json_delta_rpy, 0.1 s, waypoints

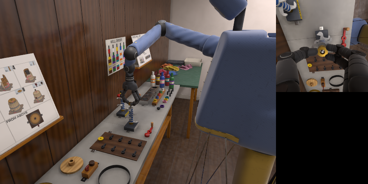R 650 13 197, 0 0 -100, -100 -1 0, 21, tips 0 -23 158, 15 20 160, -15 20 160. Base. Camera 10 971 736, 48 -80 -36, -86 -51 -1

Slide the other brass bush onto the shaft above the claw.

{"arm": {"position": {"x": 0.5, "y": -0.3, "z": -19.4}, "rotation": {"roll": 0.5, "pitch": 0.7, "yaw": 0.1}, "grip": 0.04, "thumb": {"thumb_x": 0.0, "thumb_y": 2.9, "thumb_z": -1.0}, "index": {"index_x": 0.0, "index_y": -1.8, "index_z": -1.2}, "middle": {"middle_x": 0.0, "middle_y": -2.2, "middle_z": -1.1}}, "base": {"forward": 0.0, "left": 0.2, "turn_left": 0.0}}
